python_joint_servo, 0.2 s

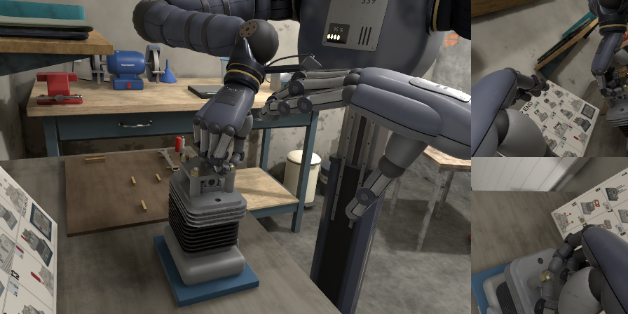R joints 76 26 -92 114 38 -79 79, 493 -4 1053, 0 0 -100, 97 24 0, 5, tips 17 32 107, 18 62 108, 6 43 74, -10 40 66, -21 40 59. L joints 51 36 -27 64 120 -87 -74, 594 195 1166, 3 -64 -76, -4 76 -65, 96, tips 15 12 123, 21 -106 124, 4 -107 125, -13 -107 121, -28 -103 103. Torso joints 841. Base. Camera 895 335 1286, -72 -58 -36, -65 76 7
right.servo_j([1.320, 0.451, -1.602, 1.985, 0.672, -1.382, 1.371])
right.gripper.move(0.005)
right.move_thumb(0.017, 0.032, 0.107)
right.move_index(0.018, 0.062, 0.108)
right.move_middle(0.006, 0.043, 0.074)
right.move_ring(-0.010, 0.040, 0.066)
right.move_little(-0.021, 0.040, 0.059)
left.servo_j([0.894, 0.620, -0.467, 1.109, 2.098, -1.513, -1.299])
left.gripper.move(0.096)
left.move_thumb(0.015, 0.012, 0.123)
left.move_index(0.021, -0.106, 0.124)
left.move_middle(0.004, -0.107, 0.125)
left.move_ring(-0.013, -0.107, 0.121)
left.move_little(-0.028, -0.103, 0.103)
torso.move(0.841)
base.move(0.000, 0.000, 0.000)

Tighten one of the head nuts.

right.servo_j([1.332, 0.452, -1.612, 1.982, 0.687, -1.368, 1.377])
right.gripper.move(0.002)
right.move_thumb(0.017, 0.033, 0.106)
right.move_index(0.018, 0.057, 0.108)
right.move_middle(0.006, 0.044, 0.074)
left.servo_j([0.894, 0.620, -0.467, 1.109, 2.097, -1.513, -1.300])
left.move_thumb(0.016, 0.012, 0.123)
left.move_middle(0.004, -0.106, 0.125)
left.move_little(-0.028, -0.105, 0.103)
